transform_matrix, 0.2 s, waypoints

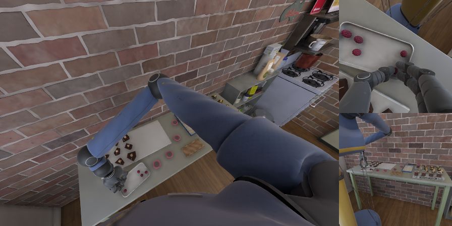R 343 248 35, -7 -5 -100, -73 68 2, 2, tips 0 -13 177, 15 9 177, -15 13 179. Base. Camera 133 -16 882, 64 -13 -76, -19 -98 0
matrix: -0.678 -0.731 -0.070 0.343 -0.730 0.682 -0.047 0.248 0.082 0.019 -0.996 0.035; gripper: 0.002; thumb: 0.000 -0.013 0.177; index: 0.015 0.009 0.177; middle: -0.015 0.013 0.179
base: 0.000 0.000 0.000

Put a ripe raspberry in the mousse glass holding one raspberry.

gripper: 0.000; thumb: 0.000 -0.011 0.176; middle: -0.015 0.010 0.178
